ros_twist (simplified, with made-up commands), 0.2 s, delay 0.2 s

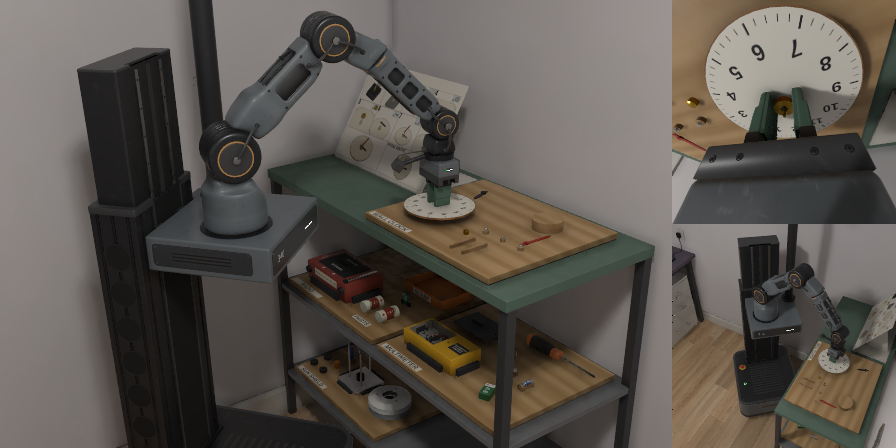R 446 298 57, 0 0 -100, -66 75 0, 21. Base. Camera 793 -1488 765, -30 87 -39, 95 31 -4

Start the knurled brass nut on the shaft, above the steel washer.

twist: {linear: {x: 0.005, y: -0.002, z: 0.000}, angular: {x: 0.04, y: 0.00, z: -1.44}}
gripper: {position: 0.000}
cmd_vel: {linear: {x: 0.000, y: 0.000}, angular: {z: 0.00}}
